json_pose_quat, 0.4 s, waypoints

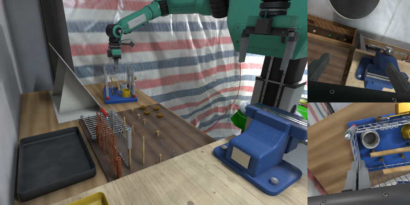R 429 -627 120, 0 0 -100, 35 94 0, 2. L 323 100 283, 0 0 -100, 0 100 0, 110. Base. Camera 911 373 387, -55 -74 -39, -81 59 2
{"right": {"position": [0.429, -0.627, 0.120], "rotation": [0.002, -0.180, -0.984, 0.001], "gripper": 0.002}, "left": {"position": [0.323, 0.100, 0.283], "rotation": [0.001, 0.000, -1.000, -0.001], "gripper": 0.110}, "base": [0.000, 0.000, 0.000]}

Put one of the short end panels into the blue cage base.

{"right": {"position": [0.430, -0.627, 0.121], "rotation": [0.000, -0.181, -0.984, 0.000], "gripper": 0.020}, "left": {"position": [0.323, 0.101, 0.283], "rotation": [0.000, 0.000, -1.000, 0.000]}}
